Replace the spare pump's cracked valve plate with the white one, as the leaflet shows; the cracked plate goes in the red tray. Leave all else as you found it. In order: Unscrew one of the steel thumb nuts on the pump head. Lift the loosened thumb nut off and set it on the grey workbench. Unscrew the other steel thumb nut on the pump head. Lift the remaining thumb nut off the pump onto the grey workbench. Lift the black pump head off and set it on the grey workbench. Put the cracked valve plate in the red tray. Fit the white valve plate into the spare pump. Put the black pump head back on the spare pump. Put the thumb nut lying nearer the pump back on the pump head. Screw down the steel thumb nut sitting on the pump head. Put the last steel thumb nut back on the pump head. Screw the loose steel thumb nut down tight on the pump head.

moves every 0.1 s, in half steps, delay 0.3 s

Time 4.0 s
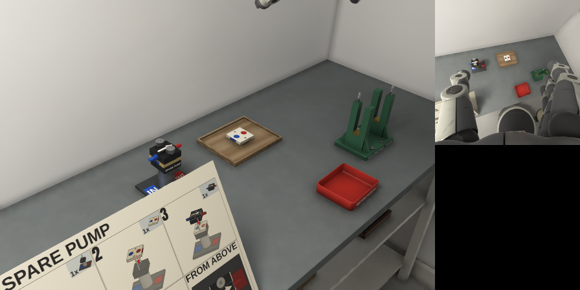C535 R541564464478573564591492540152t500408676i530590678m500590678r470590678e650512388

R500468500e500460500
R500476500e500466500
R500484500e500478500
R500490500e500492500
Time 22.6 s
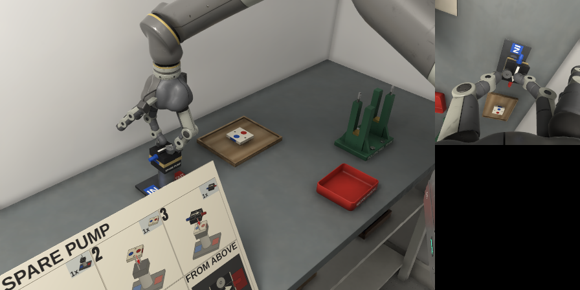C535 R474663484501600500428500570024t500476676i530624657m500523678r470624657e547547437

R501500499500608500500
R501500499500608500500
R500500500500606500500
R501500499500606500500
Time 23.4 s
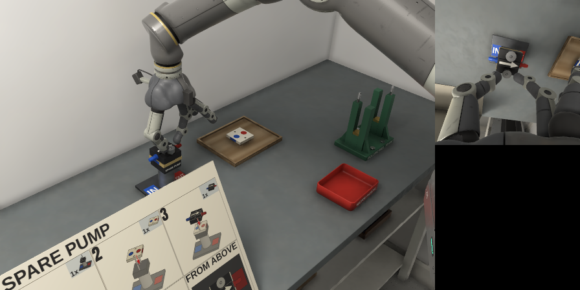C535 R475663484500600500577500564024t500476676i530624657m500523678r470624657e539548425

R500506500500578500500
R500502500501532499500
R501500499501506499500
hold
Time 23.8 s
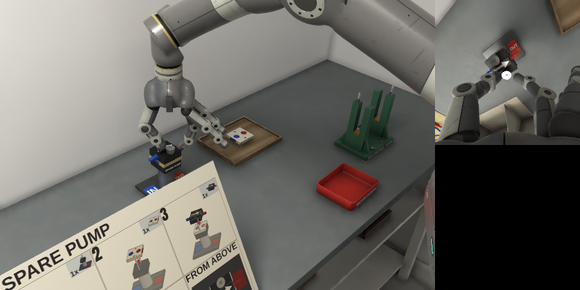C535 R475665484500600499599500489024t500476676i530624657m500523678r470624657e534551419

R500500500t500501500
Rt500505500m500496500
hold
Rt500505500m500496500
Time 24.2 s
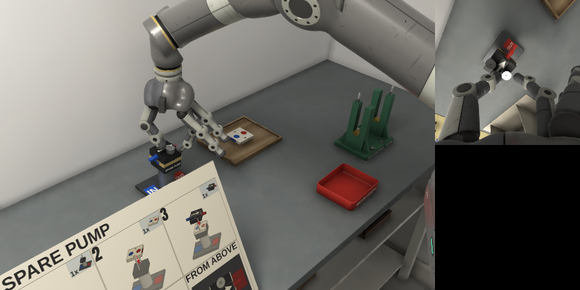C535 R475665484500600500598500482023t500476676i530624657m500523678r470624657e534551419

Rt500499500m500496500
Rt500499500m500496500
Rm500496500
Rt500503499m500498499
Rt500507498i500497503m500495498r500496503
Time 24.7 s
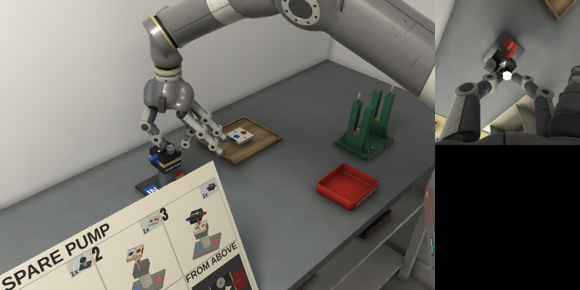C535 R475665484500600500598500482016t500477676i530624657m500517678r470624657e534551419

R500502500500472500500i500493506r500493506
R501502501500426500500m500494498r500492506e519488526
R501500501500400500500i500494505r500493506
R500500503500392500500i500494504r500492506
R500502500500392500500t500505499i500495504r500493505
R500502500500392500500i500496503r500493505
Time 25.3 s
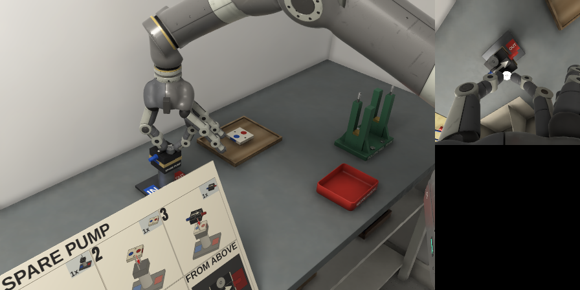C535 R475665484500600500598500519012t500480676i530618663m500515677r470617663e537549423

R500502500499392499500i500496503r500494504
R500502500499392499500i500499501
R500502500500392500500i500499500m500495498
R500502500500394500500
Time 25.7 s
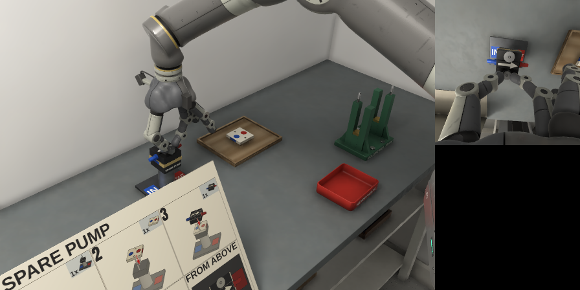C535 R474665484500600500552500586010t500481676i530613667m500515677r470609669e541547429

R500504500500394500500i500501499m500494498
R500504500499392499500i500497502
R500504500499392499500i500495503m500495499
R499504499500392500500t500504499i500496502
